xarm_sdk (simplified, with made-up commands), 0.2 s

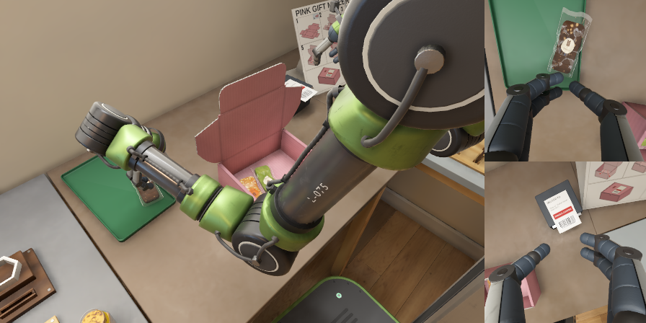R 506 -229 238, 41 -8 -91, -17 -98 0, 42, tips 0 -30 145, 12 29 146, -12 29 146. L 529 327 91, 16 1 -99, 10 -99 0, 8, tips 0 14 145, 12 -11 147, -12 -11 147. Base. Camera -15 476 692, 55 -43 -72, -61 -79 1
right.set_servo_cartesian([505.7, -228.9, 237.6, 179.7, -24.8, -9.9])
right.set_gripper_position(283)
right.move_thumb(0.0, -30.2, 145.0)
right.move_index(11.5, 28.8, 146.4)
right.move_middle(-11.5, 29.0, 146.2)
left.set_servo_cartesian([528.7, 327.1, 91.4, 179.8, -9.1, 6.0])
left.set_gripper_position(54)
left.move_thumb(0.0, 14.2, 145.5)
left.move_index(11.5, -11.0, 146.7)
left.move_middle(-11.5, -10.8, 146.6)
base.move(0.0, 0.0, 0.0)

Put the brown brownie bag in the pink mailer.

right.set_servo_cartesian([506.0, -228.7, 237.4, 179.7, -24.8, -9.9])
right.set_gripper_position(287)
right.move_thumb(0.0, -30.3, 144.9)
right.move_index(11.5, 29.4, 146.9)
right.move_middle(-11.5, 29.4, 146.2)
left.set_servo_cartesian([551.6, 326.5, 87.5, 179.8, -10.6, 1.6])
left.set_gripper_position(213)
left.move_thumb(0.0, 24.7, 145.9)
left.move_index(11.5, -24.3, 147.2)
left.move_middle(-11.5, -23.5, 147.1)
base.move(0.1, 0.0, 0.0)
